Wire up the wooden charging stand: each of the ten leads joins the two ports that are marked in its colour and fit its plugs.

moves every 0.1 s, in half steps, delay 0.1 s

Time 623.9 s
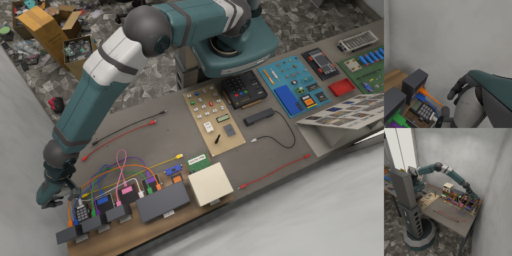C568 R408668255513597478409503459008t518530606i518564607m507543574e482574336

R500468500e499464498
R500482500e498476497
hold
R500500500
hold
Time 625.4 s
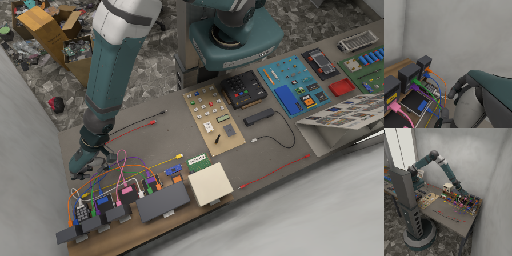C568 R432668279512596475408502460013t518527606i518567607m507543574e490548344

R575538556
R575538556500498500500
R576540555
R575538554499498498500
R575538554
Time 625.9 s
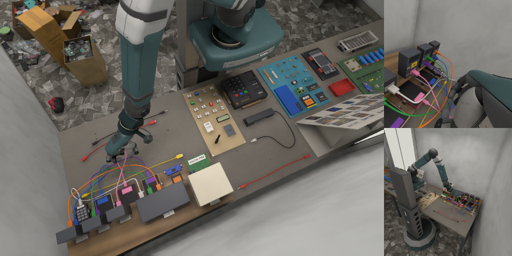C568 R452678295513596474409501459013t518527606i518567607m507543574e492546344

R575538556497498500500
R575540556
R574540555499498498500
R574538555500496500500
R571536552500496500500
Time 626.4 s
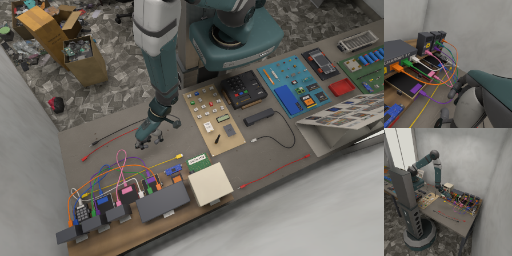C568 R472689310513595473409501458013t518527606i518567607m507543574e491552339

R567534550499496498500
R561530544
R552526536497498500500
R530516520
R510506507
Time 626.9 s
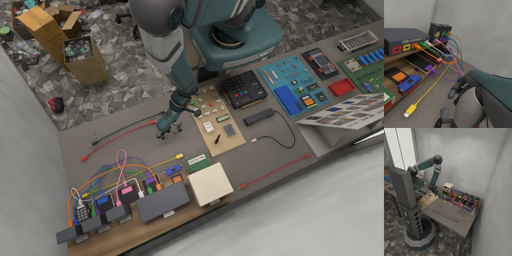C568 R489697322514595472410500456013t518527606i518567607m507543574e488564332

hold
hold
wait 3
R500500497
hold
hold
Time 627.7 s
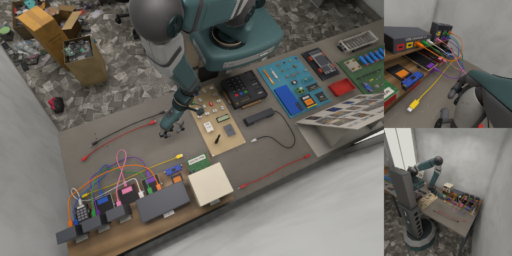C568 R489697322514595472410500455013t518527606i518567607m507543574e488564332

hold
R490516477496502498500t500505500i500495500
R478534451492504496500
R472546433489506496500
R466550425485508494500t500500499
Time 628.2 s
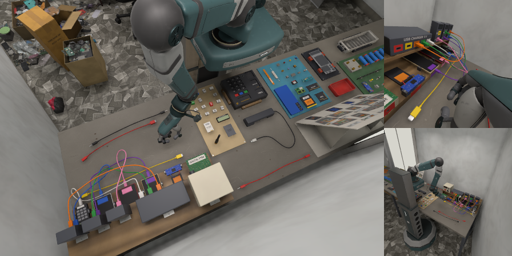C568 R485703312515593466409500458006t518531606i518562607m507543574e488570329

R465554424485510494500t500507497i501493497m500500498
R466554425485510494500t500499499i500498499m499500500
R473554438486508495500t501507497i502492496m500500498
R478550454489506496500t500498502i499503502m500500501
R488544477
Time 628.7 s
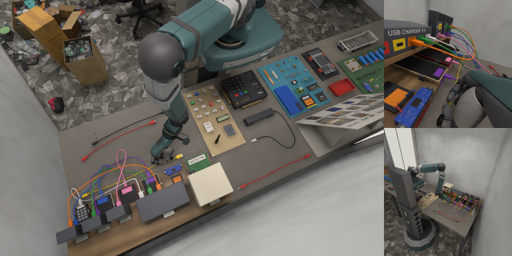C568 R477718294517587454406500465000t518536604i519556605m506543573e488586323

R494534495497502500500
R492520513498504501500
R489506528500506500500i500501500
R486500538500508500500
R483498540500510500500
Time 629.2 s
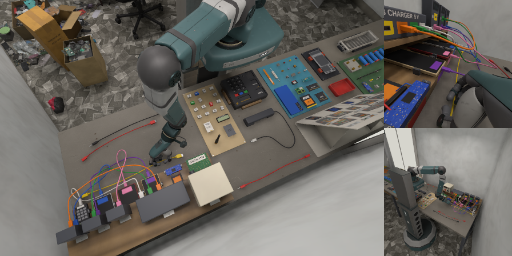C568 R475722298515587452405500470004t518533606i518561608m507543574e485591324

R481500542500510500500
R480500543500512500500
R481500544500512500500
R482500543500510500500
R483500540500510500500
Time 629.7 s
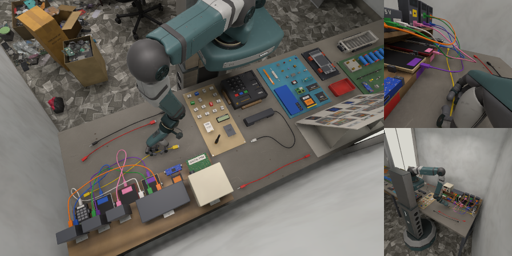C568 R470722309510587451402500480004t518533606i518561608m507543574e479592330

R484496535500510500500
R494478519504500502500
R505458504508490507500
R512460496513482510500
R516470495517476512500
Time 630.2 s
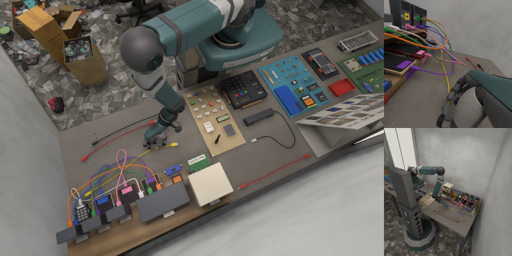C568 R469716314508589456403497476005t518533606i518561608m507543574e478585333

R516480495518472514500
R516484495518472517500
R518488497516472515500
R518490497516472515500
R518492497516470515500
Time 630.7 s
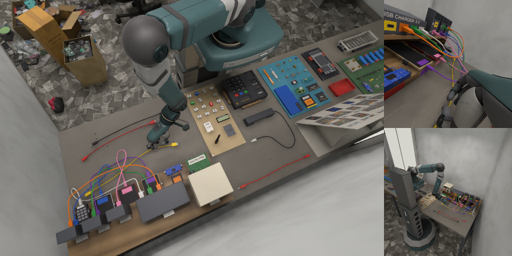C568 R473712314504596473414489451005t518533606i518561608m507543574e481579331

R518492497516470515500
R518492497516470515500
R518492497516472515500
R518492497516472515500
R518492497516470515500
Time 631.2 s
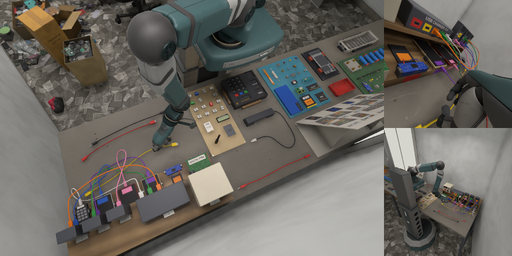C568 R477710313494599489432487427005t518533606i518561608m507543574e485575329

R518494497516470515500
R518492497515472516500
R518492497514472515500
R518492497515470516500
R518492497515470516500
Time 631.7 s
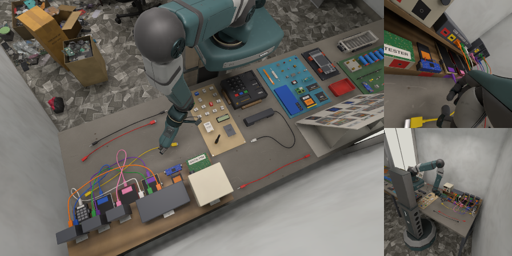C568 R481708313480598499457491410005t518533606i518561608m507543574e490572327

R516492498515470516500
R516494498514472515500
R516494498512474513500
R516494498510476513500
R513496498508480511500
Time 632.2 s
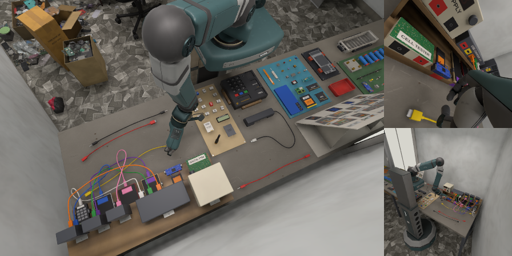C568 R485706313466594504483498402005t518533606i518561608m507543574e494569325

R506498498505488506500
hold
hold
R500514507500494507500t500494502i499506500
R502528516501488514500
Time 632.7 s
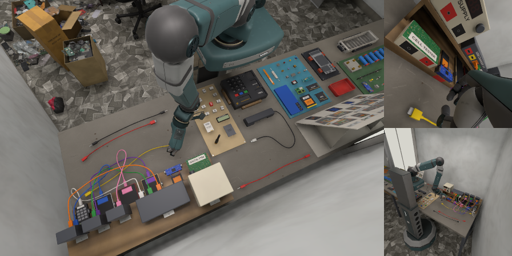C568 R486707313461592504490500401006t518532607i518562608m507543574e495571324

R503538520500486517500
R501544522500486517500t500498499
R500546517501488514500
R500546513501492512500
R500536507500496507500
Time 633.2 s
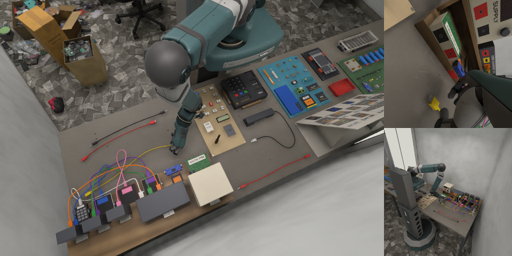C568 R485718318448586500501500400013t518527607i517567608m507543574e491588320

R501526504
R501514502
R500504500500500500500
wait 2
Rt500505500i501495500
hold
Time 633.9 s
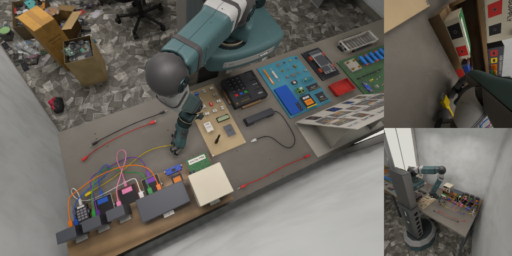C568 R485722318447585499502500400012t518528607i517567608m507543574e491593320

hold
Ri500495500
Ri500495500
Rt500497500
Rt500499499i500499499
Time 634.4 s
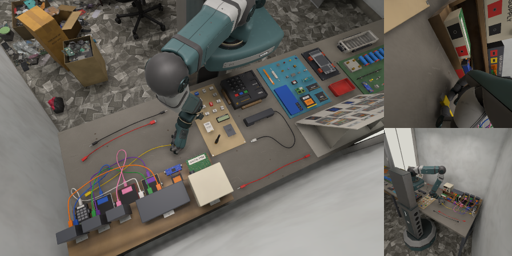C568 R485721318447585499502500400006t518531607i518560608m507543574e491593320

Rt500502498i500498498m500500498
Rt501506497i501497497m500500497
Rm500500497
Rt500505498i501495498m500500497
Rt500504499i501494498m500500497
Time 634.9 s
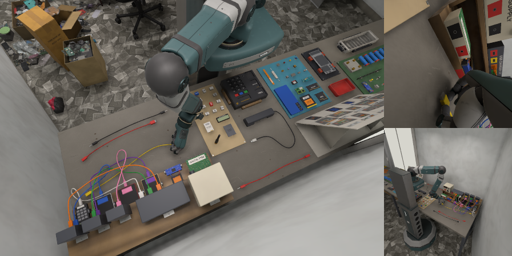C568 R485722318447585499502500400004t518533605i518560607m507543571e491593320

Rm500500497
Rt500504499m500500497
hold
Rm500500497
hold
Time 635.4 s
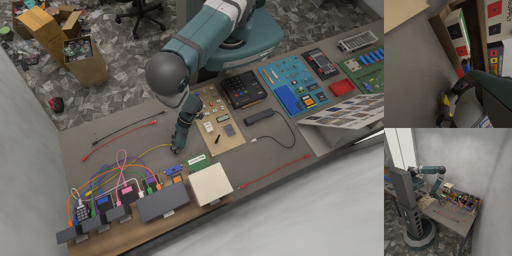C568 R486721318447585499502500400004t518533606i518560608m507543565e491593320

Rm500500497
hold
Rt500510495i502489494m500501499
Rt501517491i503483489
R501494502t502521487i505479485
R502484503m500501499
R503472510t502522487i504478485
R498462521500504500500
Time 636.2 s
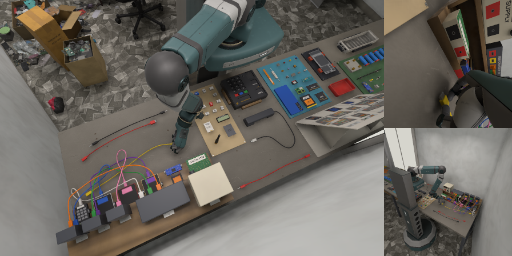C568 R486719319447585499502500400004t519533606i518559608m507545564e491590320

R488460534500510500500
R475464544500516500500
R464468552500520500500
R460472557500522500500
R460476560500524500500
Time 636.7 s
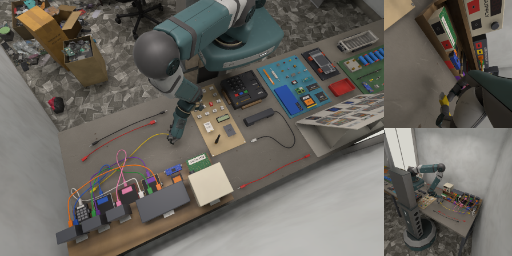C568 R480709330448585506489500401004t519533607i518559608m507545563e482582329

R461480562500524500500
R461482564500526500500
R460480563501526502500
R458478561501524502500
R456478558501526502500
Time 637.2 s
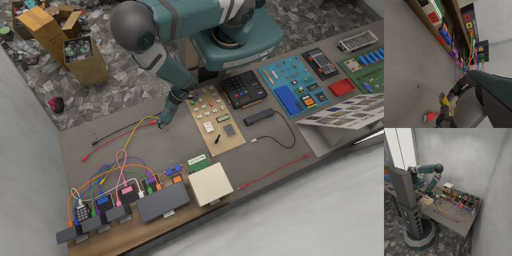C568 R470704347450585518466500406004t519533607i518559608m507545563e471576345

R451476554500526500500
R447474550500524500500
R445472546501522502500
R444470542501520502500
R444466539500518500500
